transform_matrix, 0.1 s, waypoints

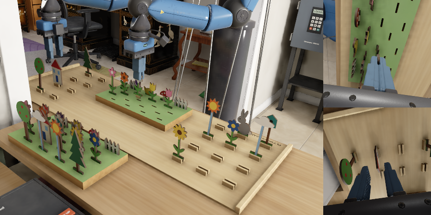R 510 -389 134, 0 0 -100, -100 1 0, 29. L 426 -58 119, 0 0 -100, 100 -1 0, 3. Base. Camera 1197 602 516, -72 -52 -45, -61 79 5
right matrix: -0.013 -1.000 -0.002 0.510 -1.000 0.013 0.002 -0.389 -0.002 0.002 -1.000 0.134; gripper: 0.029
left matrix: 0.014 1.000 -0.002 0.426 1.000 -0.014 0.002 -0.058 0.002 -0.002 -1.000 0.119; gripper: 0.003
base: 0.000 0.000 0.000

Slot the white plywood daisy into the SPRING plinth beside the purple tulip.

right matrix: -0.013 -1.000 0.000 0.509 -1.000 0.013 -0.001 -0.388 0.001 0.000 -1.000 0.134
left matrix: 0.014 1.000 0.004 0.425 1.000 -0.014 0.001 -0.056 0.001 0.004 -1.000 0.118; gripper: 0.000
